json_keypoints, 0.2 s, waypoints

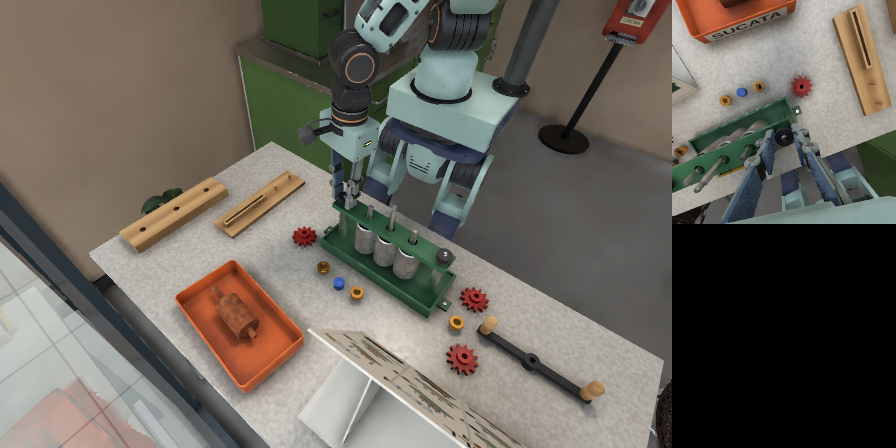R 398 -21 154, 1 0 -100, -21 -98 0, 28. Base. Camera 857 280 671, -55 -38 -75, -60 80 2
{"arm": {"points": [397.2, -21.2, 273.9, 403.4, 2.2, 153.9, 393.5, -44.8, 153.8]}, "base": [0.0, 0.0, 0.000]}

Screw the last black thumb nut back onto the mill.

{"arm": {"points": [397.4, -19.2, 273.9, 403.5, 10.4, 153.9, 391.7, -48.7, 153.9]}}
